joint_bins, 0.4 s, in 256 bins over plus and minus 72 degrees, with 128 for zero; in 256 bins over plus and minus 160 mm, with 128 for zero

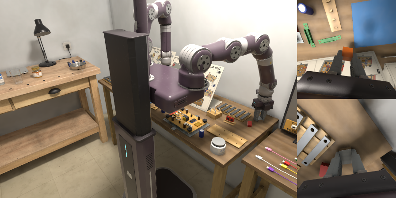R joints 15 85 -10 77 0 27 110, 521 -308 14, 0 0 -100, 83 -56 0, 28. L joints 14 17 56 106 40 1 -71, 299 248 113, 0 -1 -100, 29 96 -1, 25. Torso joints 801. Base. Camera -543 -687 678, 52 71 -47, 79 -61 -5

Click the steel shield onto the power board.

128 119 129 137 128 127 128 2 128 128 128 128 128 128 128 0 128 128 128 128
